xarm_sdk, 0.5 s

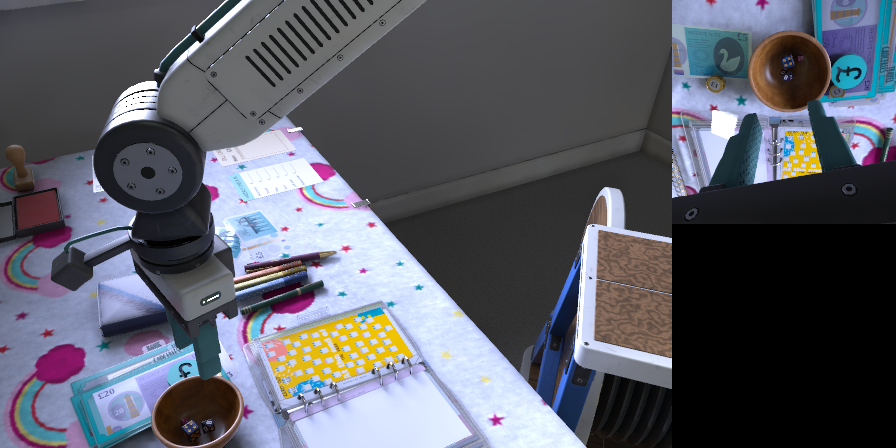R 526 -617 880, 0 0 -100, -52 -85 0, 40. Camera 870 -342 1329, -76 -28 -58, -34 94 -1
arm.set_servo_cartesian([526.3, -616.9, 880.1, -179.8, -0.1, -31.7])
arm.set_gripper_position(306)

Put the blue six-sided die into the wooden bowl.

arm.set_servo_cartesian([506.3, -578.4, 914.6, -180.2, 0.0, -31.7])
